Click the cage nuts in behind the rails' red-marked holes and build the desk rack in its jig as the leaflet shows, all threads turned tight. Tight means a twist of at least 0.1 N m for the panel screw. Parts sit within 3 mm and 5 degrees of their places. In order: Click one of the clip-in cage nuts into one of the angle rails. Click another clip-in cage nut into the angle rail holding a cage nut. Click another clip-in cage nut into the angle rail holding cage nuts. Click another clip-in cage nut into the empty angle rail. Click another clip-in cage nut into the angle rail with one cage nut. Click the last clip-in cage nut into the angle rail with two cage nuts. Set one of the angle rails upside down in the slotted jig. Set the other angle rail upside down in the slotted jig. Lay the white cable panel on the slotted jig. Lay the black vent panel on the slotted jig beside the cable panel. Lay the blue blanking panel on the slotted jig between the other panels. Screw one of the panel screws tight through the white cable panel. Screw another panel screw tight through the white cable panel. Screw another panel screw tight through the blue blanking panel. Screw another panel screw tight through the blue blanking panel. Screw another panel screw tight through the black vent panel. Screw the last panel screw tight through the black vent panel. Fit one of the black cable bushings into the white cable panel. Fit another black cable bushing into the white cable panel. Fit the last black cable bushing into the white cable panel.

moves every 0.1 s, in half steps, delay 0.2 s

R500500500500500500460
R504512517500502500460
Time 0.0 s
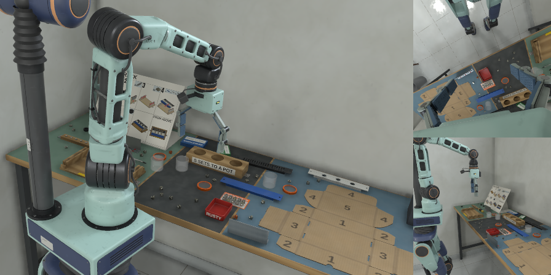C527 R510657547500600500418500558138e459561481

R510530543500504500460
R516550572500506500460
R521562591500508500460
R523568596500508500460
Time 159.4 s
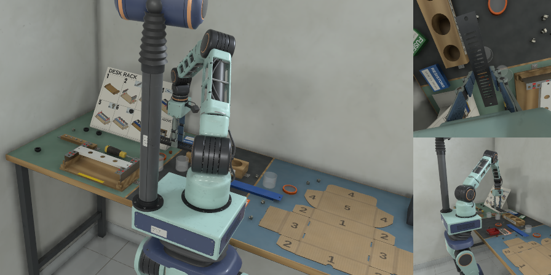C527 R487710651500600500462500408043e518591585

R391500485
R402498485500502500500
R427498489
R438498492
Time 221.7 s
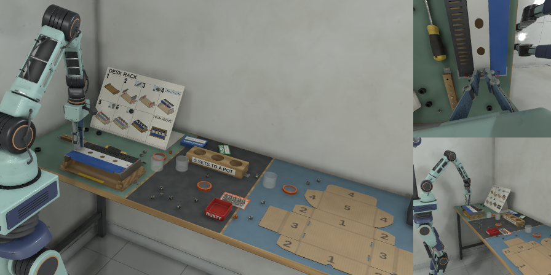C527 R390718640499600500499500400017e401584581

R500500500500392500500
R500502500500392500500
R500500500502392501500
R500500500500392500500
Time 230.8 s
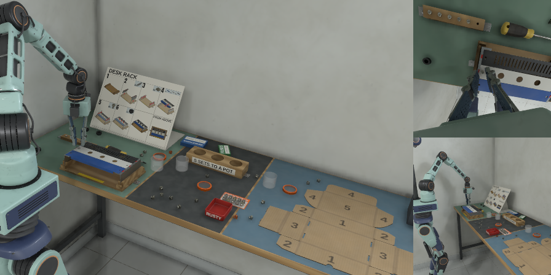C527 R389714642500600500600500509020e358584585

R498500530500402500500
R498500530499400502500
R499500528499400502500
R500500526500408500500
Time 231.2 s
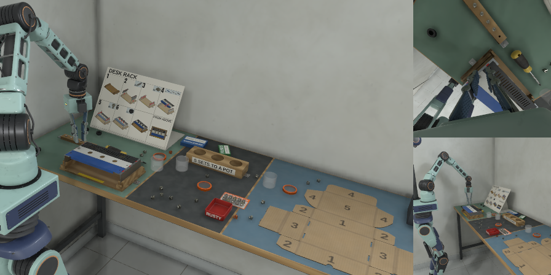C527 R389713647500600500574500568020e364585587

R499500523502422501500
R498500516502444501500
R500500511500460500500
R500500511500466500500
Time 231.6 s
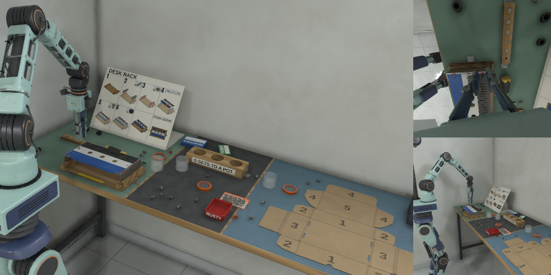C527 R389713653500600500515500599020e370586589

R499500513500462500500
R499500517500444500500
R498500521500424500500
R498500525499412502500
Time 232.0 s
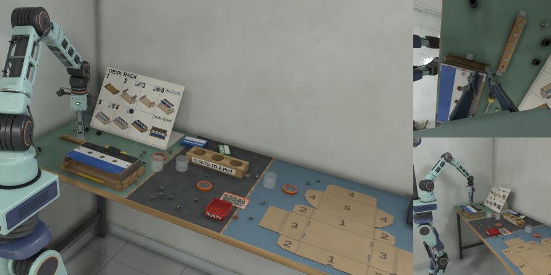C527 R388713655500600500485500599020e373587590

R499500528499408502500
R499500523500424500500
R498500516500440500500
R499500513502456501500
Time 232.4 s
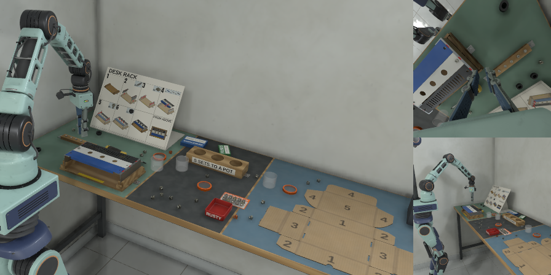C527 R388713661500600500430500572020e379589592

R502500512502464501500
R500500511500460500500
R498500514500450500500
R498502521500430500500
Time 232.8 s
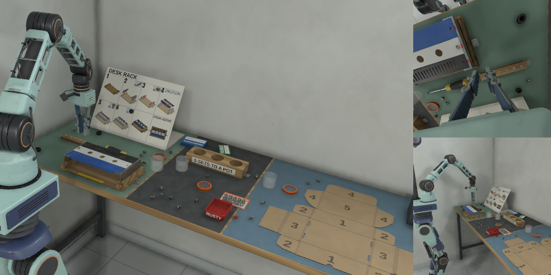C527 R388713664500600500409500541020e382591593

R498502525500412500500
R499500528500404500500
R498500530499400502500
R498502530499400502500
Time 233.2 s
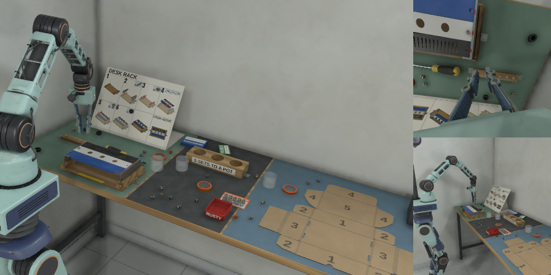C527 R388713668500600500400500491020e386594595

R499510528500404500500
R499526523500420500500
R499544519500436500500
R500556511500460500500
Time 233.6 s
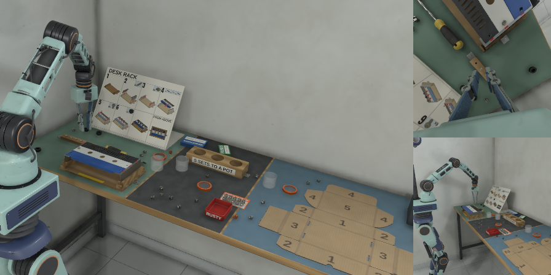C527 R387714674500600499432499427020e393600599

R498556504502482501500
R497536501502494501500
R500512500
hold
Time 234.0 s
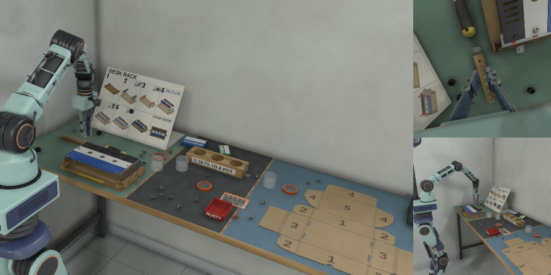C527 R387726677499600499460499409020e395609604

R500500500
hold
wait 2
R500512500501500498497
R500524500
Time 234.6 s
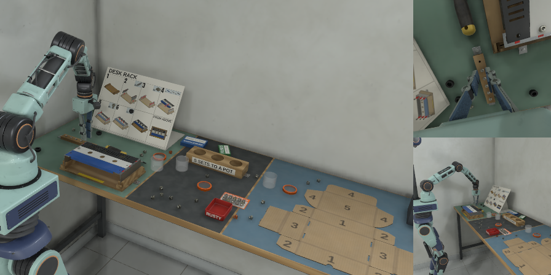C527 R387726677500600500460499409020e395609604

R498528499
R500524500
R500514500
R500506500
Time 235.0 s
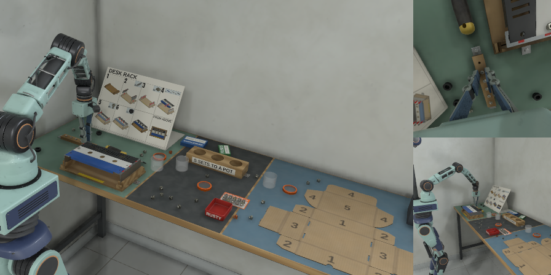C527 R387731677500600500460500409017e395611605

hold
R500504500500500500491
R500504500500500500491
R500504500500500500491
R500504500500500500490
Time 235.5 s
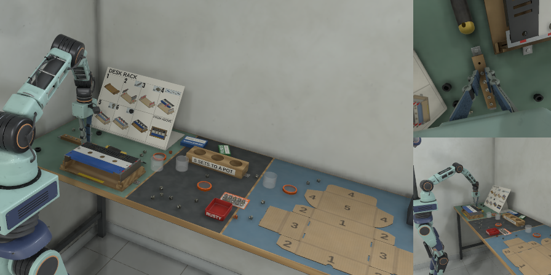C527 R387732677500600500460500409016e395612605

hold
hold
hold
hold
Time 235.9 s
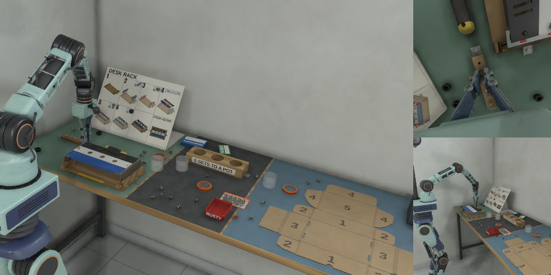C527 R387732677500600500460500409010e395612605

R502466501
R507430494500496500500
R525410471500478500500
R547418444500458500500
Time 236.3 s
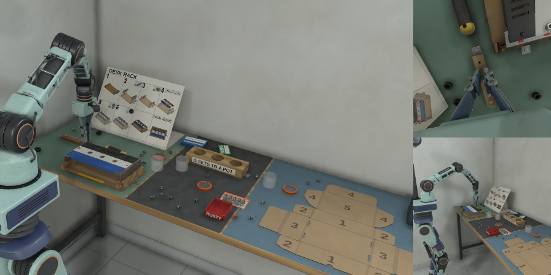C527 R387727677500600500460500408009e395610604

R570448421497438501500
R582480407497426501500
R585500405497426501500
R579502409498430499500
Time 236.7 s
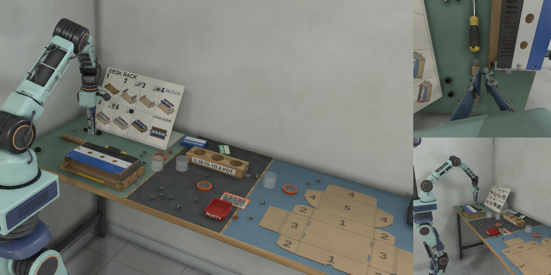C527 R401713661500600501502501400009e406593588

R562500429498442499500
R542500451498458499500
R537500459497464501500
R542500452499462502500
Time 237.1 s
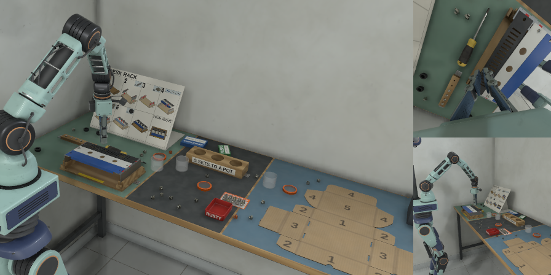C527 R415713646500600501543500410009e416588577

R561500432500448500500
R577500413500434500500
R584500403499426502500
R582502407499424502500
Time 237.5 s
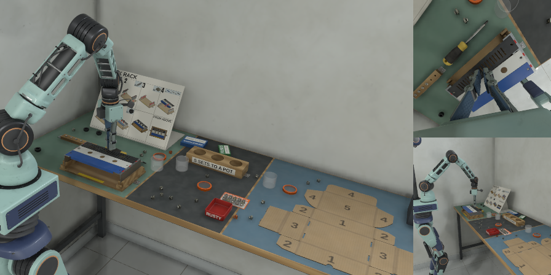C527 R427713632500600501574500433009e424585565

R567508424498438499500e544506432
R547512446498456499500e543516444
R525508471498476499500e532516466
Re518512484
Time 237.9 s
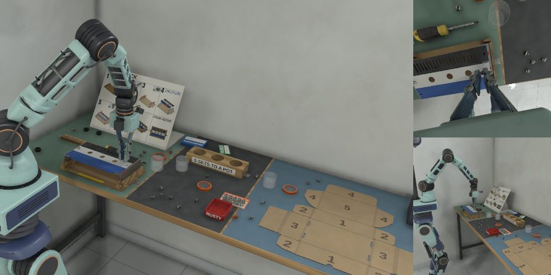C527 R441714616500600500595500469009e432585552

R500500500
R500502500500500500500e509506493
R502500501e509506493
hold
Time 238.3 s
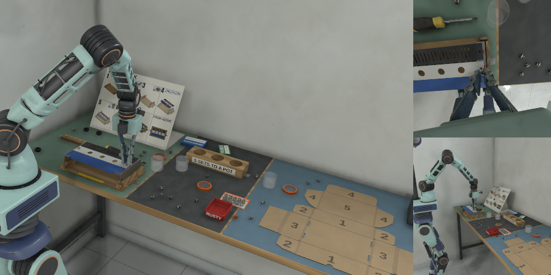C527 R443715614500600500597500476009e437588547

hold
hold
hold
R500502506
R499504513
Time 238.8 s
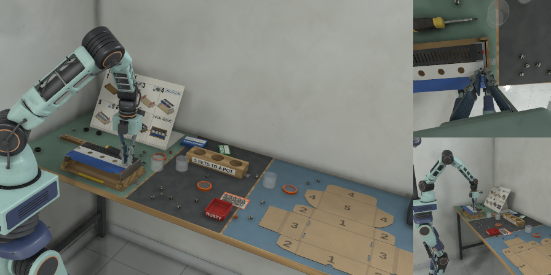C527 R443715614500600500597500476009e438589546

R498508510
R500512504
hold
hold
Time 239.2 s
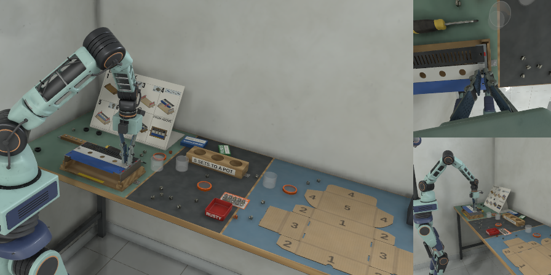C527 R443716615500600500597500476009e438590548

hold
R501502503
R502502505
R500504504
R500506500
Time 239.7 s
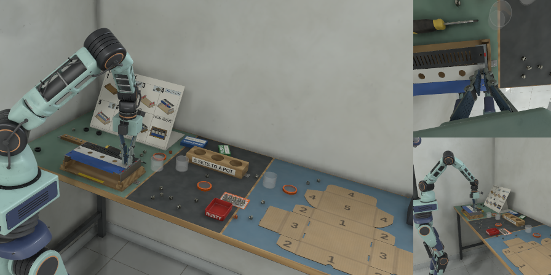C527 R443717616500600500597500476009e439590548

hold
hold
R498504499500516500500
R498504499500536500500
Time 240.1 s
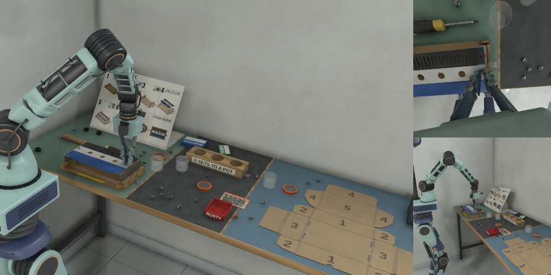C527 R443717616500600500597500476009e439591549

R498504499500566500500
R498504499499594502500
R498504499499606502500
R498504499499608502500
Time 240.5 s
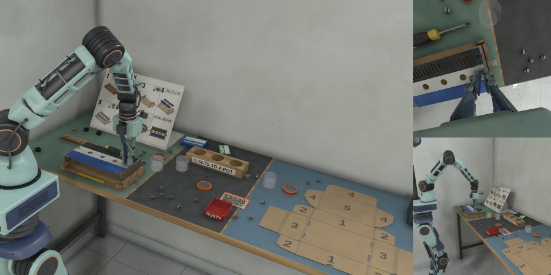C527 R443717616500600501587500452009e436589550

R498502499500608500500
R498502499498610499500
R498502499497610501500
R498502499499608502500
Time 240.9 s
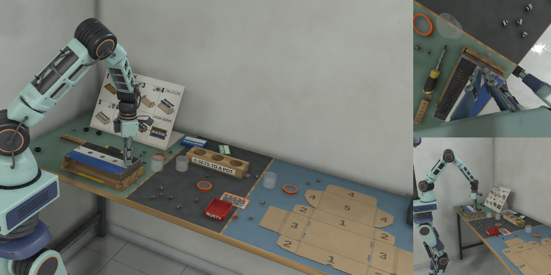C527 R443717616500600501527501404009e430585555

R498502499500608500500
R498502499498606499500
R498502499497608501500
R498502499499608502500
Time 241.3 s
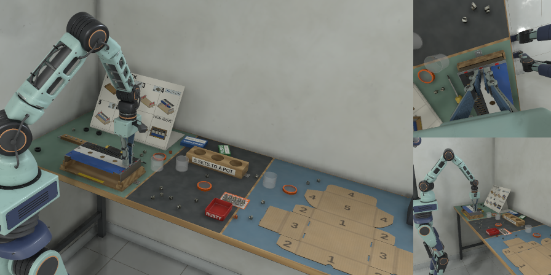C527 R443718616500600501449501414009e423582560

R498502499499606502500
R498502499499606502500
R498502499497608501500
R498502499497608501500
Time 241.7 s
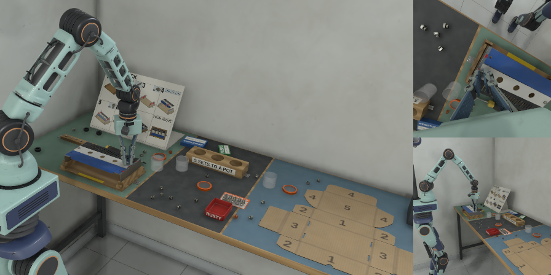C527 R443718616500600501401500487009e415581567

R498502499500608500500
R498502499500606500500
R498502499499606502500
R498502499499608502500
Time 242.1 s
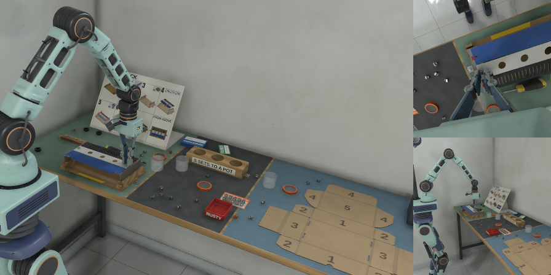C527 R443718616500600501416499555009e410580570

R498502499500608500500
R498502499498606499500
R498502499497608501500
R498500499499608502500
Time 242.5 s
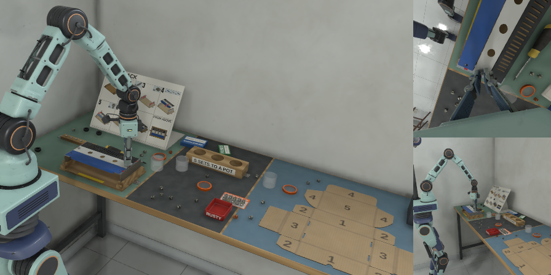C527 R443718616500600501481499598009e404580575

R498500499500608500500
R498500499498608499500e474506520
R498500499497608501500
R498500499499606502500
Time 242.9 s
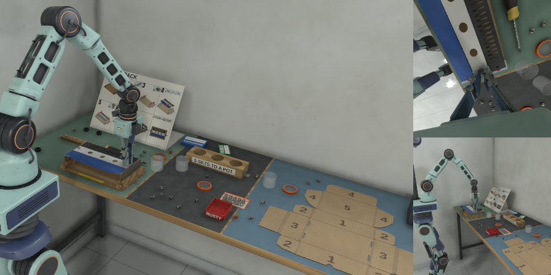C527 R443718616500600501558499582009e398582580

R498500499500608500500
R498500499498606499500
R498500499498608499500
R498500499499600502500
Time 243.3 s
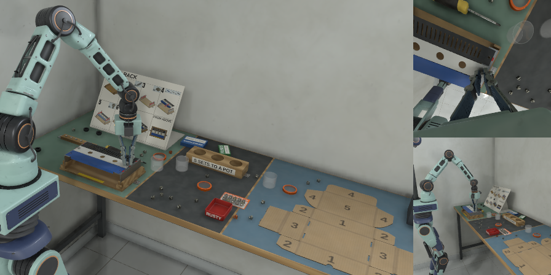C527 R443718616500600501599500515009e392583584

R498500499500562500500
R498500499500522500500
hold
R498500499499500502500
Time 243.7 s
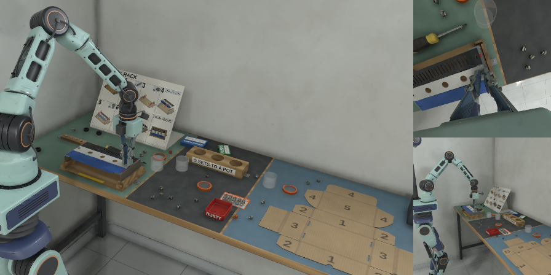C527 R443718616500600501587500450009e386586589

hold
hold
R498500499499482502510
R498500499499462502507
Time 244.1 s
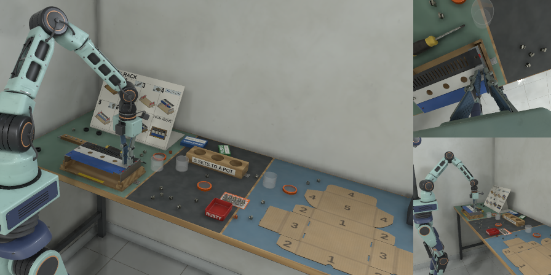C527 R443718616500600501586500448009e386586589

R501500498500434500500
R503500499500410500500
R502500501500398500500
R501500503500396500500
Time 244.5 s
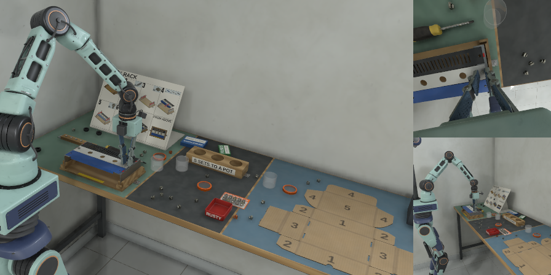C527 R443718616500600500596500474017e389585587

R500500500500394500500
R500500500500394500500
R500500500500396500500
R500500500499396502500
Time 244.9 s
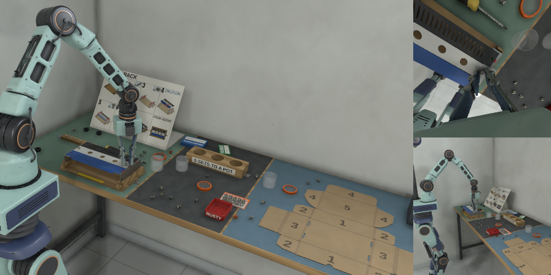C527 R443718616500600500587500549017e395583582

R500500500499394502500
R500500500502396501500
R500500500502394501500
R501500498500396500500
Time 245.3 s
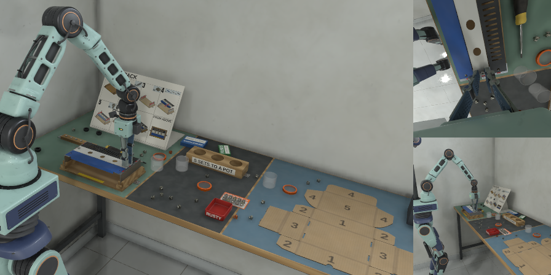C527 R443718616500600500527500596017e401581578

R502500501500396500500
R500500500500394500500
R500500500500396500500
R500500500499396502500
